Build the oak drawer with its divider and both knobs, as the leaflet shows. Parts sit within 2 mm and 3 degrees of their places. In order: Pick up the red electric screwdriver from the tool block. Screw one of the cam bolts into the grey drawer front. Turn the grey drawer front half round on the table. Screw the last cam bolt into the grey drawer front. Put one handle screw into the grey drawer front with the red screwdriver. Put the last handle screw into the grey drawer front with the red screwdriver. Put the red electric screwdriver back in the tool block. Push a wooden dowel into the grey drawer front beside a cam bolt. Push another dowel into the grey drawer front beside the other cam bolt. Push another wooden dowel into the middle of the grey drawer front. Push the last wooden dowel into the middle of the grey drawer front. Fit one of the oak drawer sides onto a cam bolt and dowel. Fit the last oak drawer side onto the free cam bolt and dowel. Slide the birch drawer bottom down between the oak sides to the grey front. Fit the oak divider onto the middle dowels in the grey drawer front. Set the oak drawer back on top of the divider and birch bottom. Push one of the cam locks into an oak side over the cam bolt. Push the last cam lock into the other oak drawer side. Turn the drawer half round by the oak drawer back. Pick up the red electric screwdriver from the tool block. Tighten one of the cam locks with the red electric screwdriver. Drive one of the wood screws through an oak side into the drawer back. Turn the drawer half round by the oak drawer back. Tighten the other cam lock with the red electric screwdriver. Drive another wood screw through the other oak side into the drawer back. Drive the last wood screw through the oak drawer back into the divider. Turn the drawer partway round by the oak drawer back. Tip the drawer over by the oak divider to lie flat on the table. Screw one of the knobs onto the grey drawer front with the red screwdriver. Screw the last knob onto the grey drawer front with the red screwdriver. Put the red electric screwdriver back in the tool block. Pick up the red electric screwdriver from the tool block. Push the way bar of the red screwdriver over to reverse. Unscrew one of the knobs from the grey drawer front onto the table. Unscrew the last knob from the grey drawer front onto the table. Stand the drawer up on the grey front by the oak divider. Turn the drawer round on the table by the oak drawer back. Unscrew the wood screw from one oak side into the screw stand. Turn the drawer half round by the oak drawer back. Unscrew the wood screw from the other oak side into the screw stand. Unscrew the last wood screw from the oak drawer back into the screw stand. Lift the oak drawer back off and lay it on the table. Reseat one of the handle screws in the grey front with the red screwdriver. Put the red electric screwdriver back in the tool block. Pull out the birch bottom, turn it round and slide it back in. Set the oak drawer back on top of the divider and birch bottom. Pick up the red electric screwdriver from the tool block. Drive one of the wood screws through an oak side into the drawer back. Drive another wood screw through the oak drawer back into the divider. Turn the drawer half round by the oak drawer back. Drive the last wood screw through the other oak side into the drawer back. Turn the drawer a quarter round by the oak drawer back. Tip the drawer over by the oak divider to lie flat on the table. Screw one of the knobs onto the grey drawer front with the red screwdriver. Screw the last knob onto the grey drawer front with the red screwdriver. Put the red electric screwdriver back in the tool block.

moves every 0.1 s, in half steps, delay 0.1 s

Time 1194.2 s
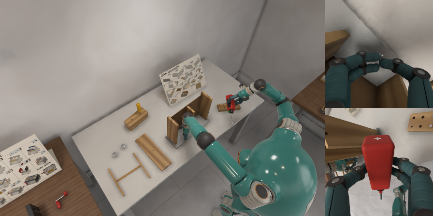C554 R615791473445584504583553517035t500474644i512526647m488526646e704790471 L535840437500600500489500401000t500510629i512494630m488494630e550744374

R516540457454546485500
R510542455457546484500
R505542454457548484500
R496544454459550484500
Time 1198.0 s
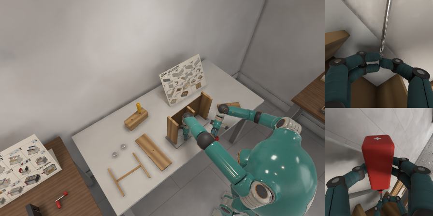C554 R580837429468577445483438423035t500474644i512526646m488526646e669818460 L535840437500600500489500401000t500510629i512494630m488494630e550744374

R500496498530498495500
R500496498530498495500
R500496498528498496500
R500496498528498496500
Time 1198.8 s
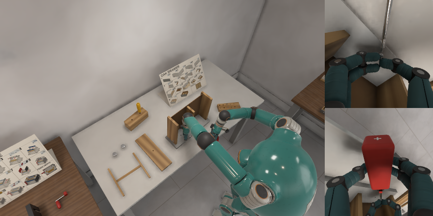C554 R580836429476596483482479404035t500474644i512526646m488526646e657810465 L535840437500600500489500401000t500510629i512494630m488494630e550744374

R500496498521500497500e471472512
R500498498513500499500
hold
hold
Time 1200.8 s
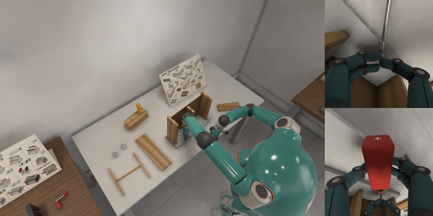C554 R579837429479598498482495402035t500474644i512526646m488526646e651805467 L535840437500600500489500401000t500510629i512494630m488494630e550744374

R498498500
hold
R498498500
hold
hold
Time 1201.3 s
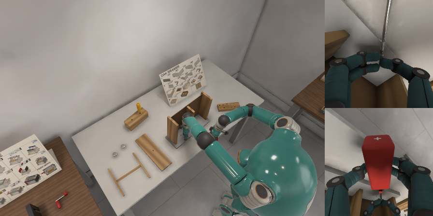C554 R579837429479598498482495402035t500474644i512526646m488526646e651805467 L535840437500600500489500401000t500510630i512494630m488494630e550744374

R498498500
R496498499
hold
hold
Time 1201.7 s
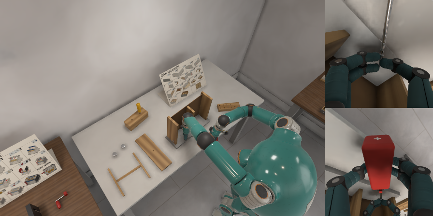C554 R578837429479598498482494402035t500474644i512526646m488526646e650805467 L535840437500600500489500401000t500510630i512494630m488494630e550744374

Lt500497498m500502499
hold
hold
R498498500
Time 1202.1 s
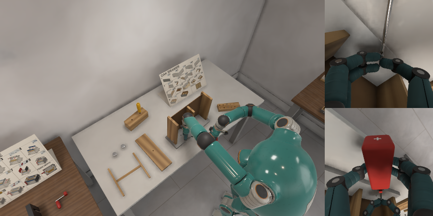C554 R578837429479598498482494402035t500474644i512526646m488526646e650805467 L535840437500600500489500401000t500510630i512494630m488494630e550744374

hold
hold
hold
Lt500498499i500501500m500501500
Lt500500499i500501500m500501500
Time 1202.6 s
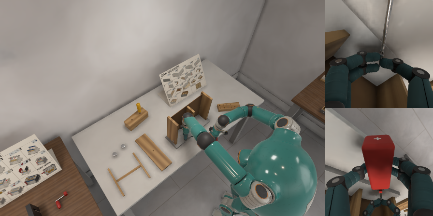C554 R578837429479598498482494402035t500474644i512526646m488526646e650805467 L535840437500600500489500401000t500510630i512494630m488494630e550744374

Lt500502500i500498500m500498500
Lt500503500i500497500m500497500
Lt500504500i500495500m500495500
R500498500 Lt500508500i500490500m500491500
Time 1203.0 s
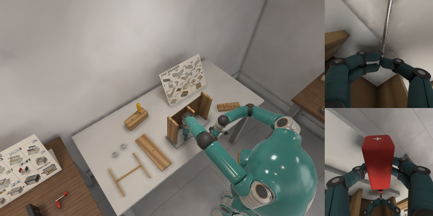C554 R578837429479598498482494402035t500474644i512526646m488526646e650805467 L535840437500600500489500401002t500512630i512493630m488493630e550744374

Lt500509500i500487500m500488500
Li500490500
hold
hold
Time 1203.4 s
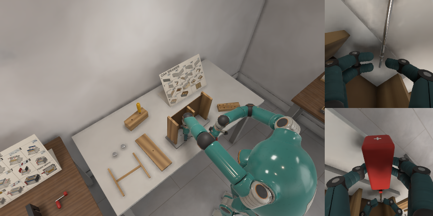C554 R578837429479598498482494402035t500474644i512526646m488526646e650805467 L535840437500600500489500401022t500521630i512481630m488482631e550744374

hold
hold
Ri500465485m500462481
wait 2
L500490500
L500478500
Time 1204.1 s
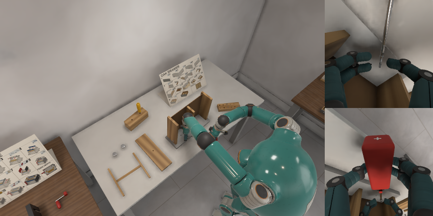C554 R578837429479598498482494402035t500474644i512526647m488526646e650805467 L535840437500600500489500401026t500522630i512479630m488479631e550744374

L500468500
L500464500
L500454500
L500446500
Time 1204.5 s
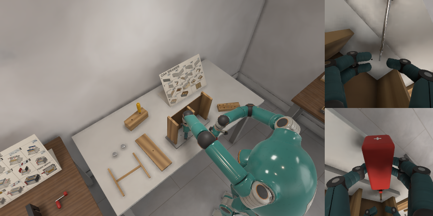C554 R578837429479598498482494402035t500474644i512526647m488526646e650805467 L535833437500600500489500401026t500522630i512479630m488479631e550739373

L500448500
L500458500
L500476500
hold
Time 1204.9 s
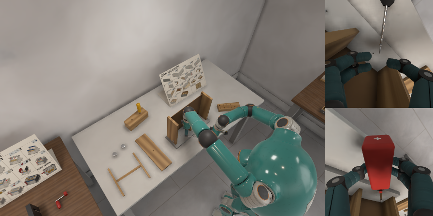C554 R578837429479598498482494402035t500474644i512526647m488526646e650805467 L535823437500600500489500401026t500522630i512479630m488479631e550733371

L500500498
hold
R502496500 L499498498
R513492499e505480514 L497492487500506502500
R528486494500498500500e514468526 L493482470501516504500
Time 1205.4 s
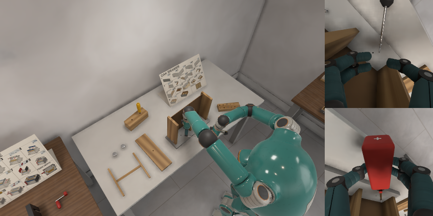C554 R578837429479598498483494402035t500474644i512526647m488526646e650805467 L535822437500600500489500401026t500522630i512479630m488479631e550732371

R546474486500494502500e525474524 L487464443505528505500
R557470474496488501500e531488516 L481452422506538508500
R543472459491474504500e523496507 L477440406506544510500
R521480443486460507500e508502502 L476440400506548510500
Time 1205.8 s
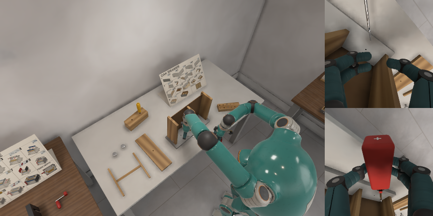C554 R587832426479598496487493401035t500474644i512526647m488526646e655800471 L532816426496600503470502404026t500522630i512479630m488479631e546719360

R505486435484448508500e495506495 L476444400506548510500
R496488431484442508500e486508491 L476442400506548510500e458464363
R494488429481442510500e480510487 L478438402506548510500e444496343
R493488426481442512500 L474442399506548510500e450518338
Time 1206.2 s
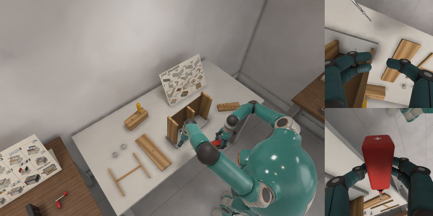C554 R589829412478595477523483404035t500474644i512526647m488526646e654801470 L527802405490599512438503421026t500522630i512479630m488479631e540705335

R494482429479442518500 L474440399506546510500e471520341
R496476431478444522500 L474438399506546510500e491522346
R499474432478448524500 L474440401506548510500e500538350
R497468434477450528500 L474440401506548510500
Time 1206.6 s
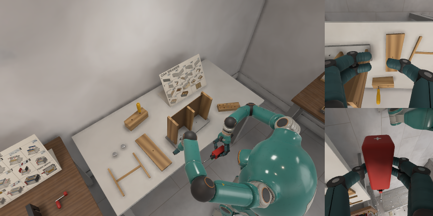C554 R588826396482587455563475426035t500474644i512526647m488526646e650804467 L521790383488597521415501448026t500522630i512479630m488479631e533709300

R495466435477452529500 L474442401506548510500
R493466435476452533500 L476440402507548512500
R490462438477456538500 L475444406506546510500
R485458443476462542500 L477450414504542509500
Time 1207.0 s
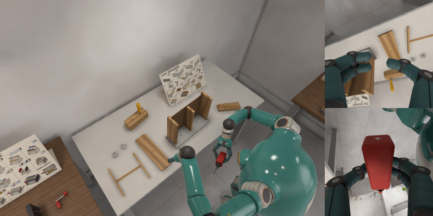C554 R587819381485574434589482459035t500474644i512526647m488526646e647808463 L515776362489595530402495481026t500522630i512479630m488479631e537720271

R479456448475468545500 L484464439503530507500
R476456453476472548500 L490476463501520504500
R468454460481476553500 L494488482
R458456468486482558500 L497496495500502500500
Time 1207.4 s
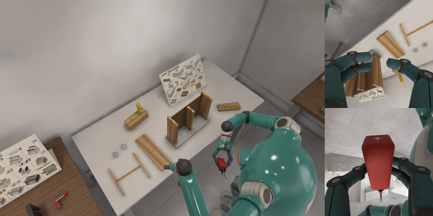C554 R583809369483555419598508485035t500474644i512526647m488526646e644814457 L512768348492593535401490504026t500522630i512479630m488479631e542728259

R450460476490490559500
R446462483492496560500
R441468497500502560500
R437476508507508559500
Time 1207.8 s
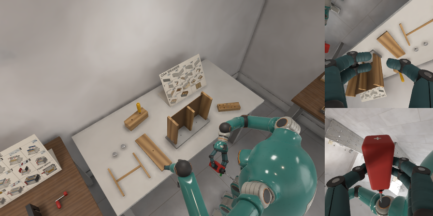C554 R573801363472541413590543492035t500474644i512526647m488526646e641818451 L511767348492593536401490506026t500522630i512479630m488479631e543728259

R430482517515514557500
R431486525520518556500
R432490535527520553500
R436496545532520547500
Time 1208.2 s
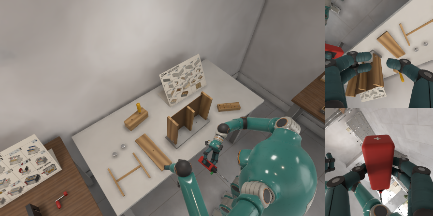C554 R557796366449530419558581493035t500474644i512526647m488526646e639818449 L511768348492593535401490505026t500522630i512479630m488479631e543728259

R441500550537522542500e497502495
R444504555540524538500e500506492
R447504559543524535500e500498500
R450504564548524534500
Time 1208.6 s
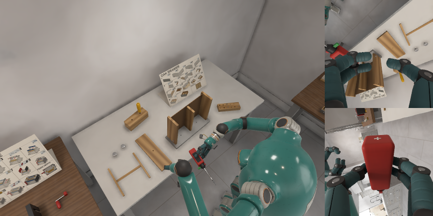C554 R544796375430529434532594507035t500474644i512526647m488526646e639818448 L511768348492593535401490505026t500522630i512479630m488479631e543728259

R457504570551522528500
R466506574553522521500
R470502575554522517500
R472504574554522517500
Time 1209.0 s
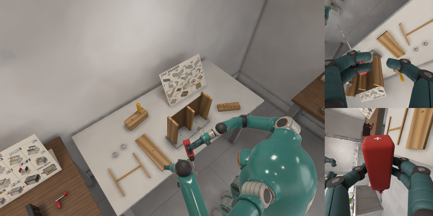C554 R534797390414531458514591538035t500474644i512526647m488526646e638815451 L511768348492593535401490505026t500522630i512479630m488479631e543728259

R480502561542516512500
R487500546533512508500
R491498539530512505500
R491498537528512504500e498548446
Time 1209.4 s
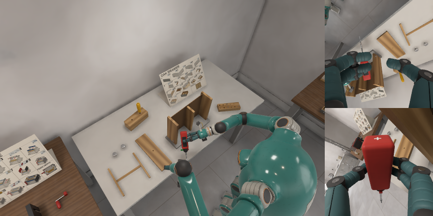C554 R528798406407532483513572568035t500474644i512526647m488526646e638812455 L511768348492593535401490505026t500522630i512479630m488479631e543728259

R493498529518508502500e502574414
R499504514506504499500e503548441
Re502512484
R502500500
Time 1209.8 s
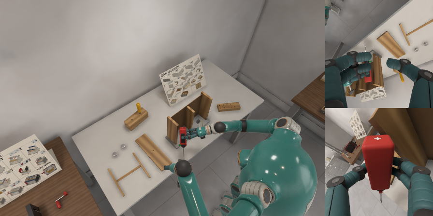C554 R527798412406532493516562576035t500474644i512526647m488526646e638821444 L511767348492593536401490505026t500522630i512479630m488479631e543728259

hold
hold
hold
hold
R500486500
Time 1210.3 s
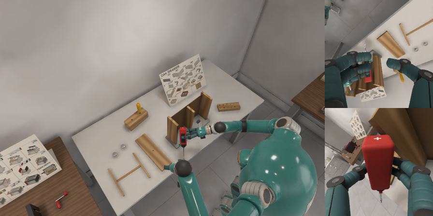C554 R527798413405532493516563576035t500474644i512526647m488526646e638821444 L511768348492593535401490505026t500522630i512479630m488479631e543728259

R500472500
R500456500
R500448500
R500452498
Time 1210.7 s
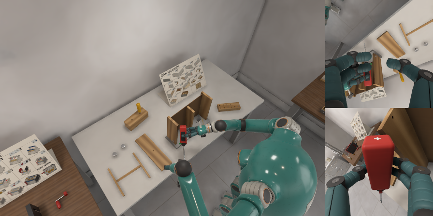C554 R527791413405532493516563576035t500474644i512526647m488526646e635819445 L511768348492593535401490505026t500522630i512479630m488479631e543728259

R500468498
R502482500
hold
hold
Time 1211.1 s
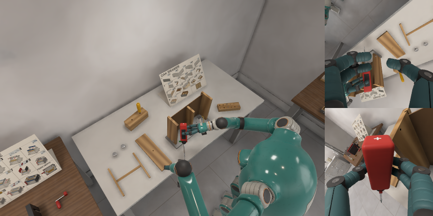C554 R527785413405532493516563576035t500474644i512526647m488526646e631815446 L511768348492593535401490505026t500522630i512479630m488479631e543728259

hold
B500501500
B500503500
B500507500
B501510500
B501514500
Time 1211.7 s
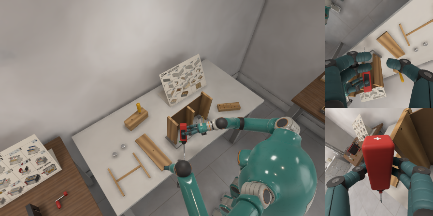C554 R527785412405532493516563576035t500474644i512526647m488526646e630815445 L511767347492593535401490505026t500522630i512479630m488479631e542728258

B501517500
B501521500
B502524500
B502526500
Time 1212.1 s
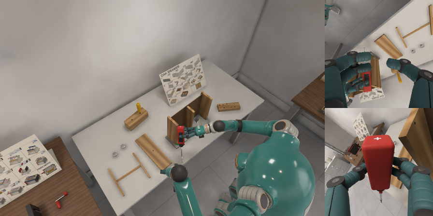C554 R522785406405532493516563576035t500474644i512526647m488526646e626815439 L506767342492593535401490505026t500522630i512479630m488479631e537728252

B502528500
B502531500
B502534500
B502535500
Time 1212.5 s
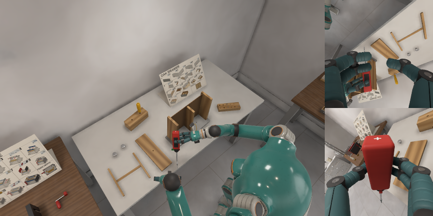C554 R514785397405532493516563576035t500474644i512526647m488526646e617815430 L498767333492593535401490505026t500522630i512479630m488479631e529728243

B502536500
B503538500
B503538500
B502539500
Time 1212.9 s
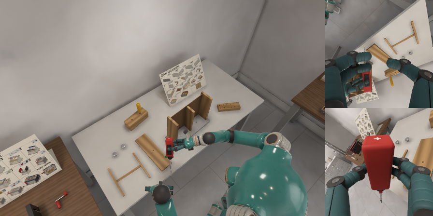C554 R503785385405532493516563576035t500474644i512526647m488526646e607815419 L487767321492593535401490505026t500522630i512479630m488479631e518728231

B502539500
B503539500
B503539500
B502538500
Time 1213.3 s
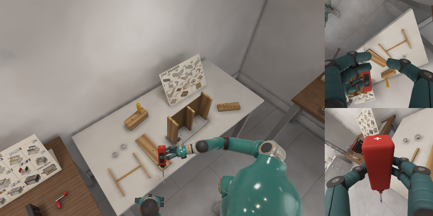C554 R492785373405532493516563576035t500474644i512526647m488526646e596815406 L476767308492593535401490505026t500522630i512479630m488479631e507728219

B502537500
B502535500
B502533500
B502531500
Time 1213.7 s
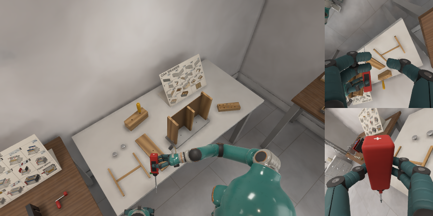C554 R481785360405532493516563576035t500474644i512526647m488526646e585815394 L465767296492593535401490505026t500522630i512479630m488479631e497728207

B502529500
B502527500
B502524500
B502521500
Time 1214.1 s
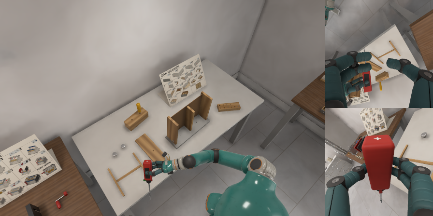C554 R472785351405532493516563576035t500474644i512526647m488526646e577815384 L457768286492593536401490505026t500522630i512479630m488479631e488728197

B501518500
B501515500
B500511500
B500507500
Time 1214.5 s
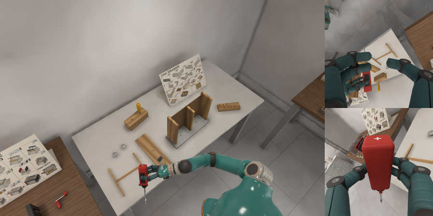C554 R467785345405532493516563576035t500474644i512526647m488526646e571815378 L451768280492593536401490505026t500522630i512479630m488479631e483728191

B500504500
hold
hold
hold
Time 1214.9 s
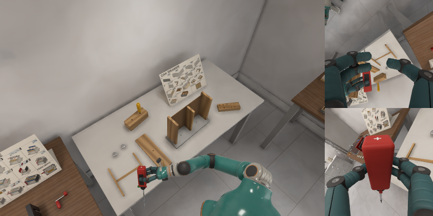C554 R466785343405532493516563576035t500474644i512526647m488526646e570815377 L450768279492593535401490505026t500522630i512479630m488479631e481728189

R500480500
R500458500
R500424498
R500398500
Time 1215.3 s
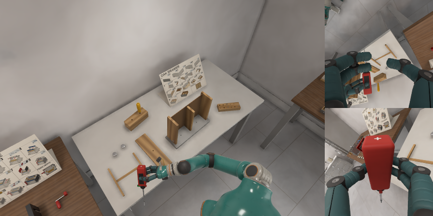C554 R466781343405532493516563576035t500474644i512526647m488526646e568813377 L450767279492593535401490505026t500522630i512479630m488479631e481728189

R500380500
R500378500
R500374500e440408502
R500374500e445404497
